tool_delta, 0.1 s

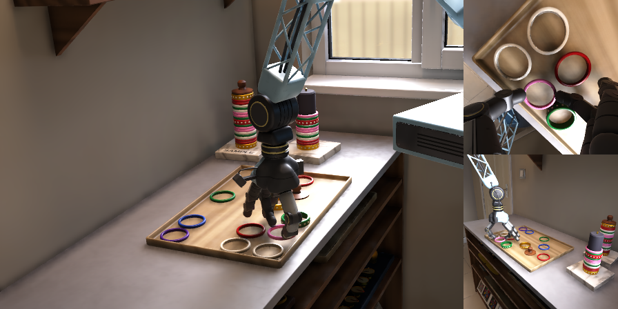R 58 641 1318, -1 100 0, -37 0 93, 52, tips 0 -39 163, 30 111 167, 0 36 166, -30 114 166. Camera 671, -3 33 94, 100 8 0

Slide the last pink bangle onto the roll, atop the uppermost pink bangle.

R499500489501500500485t500505498i500495503m500491497r500499501
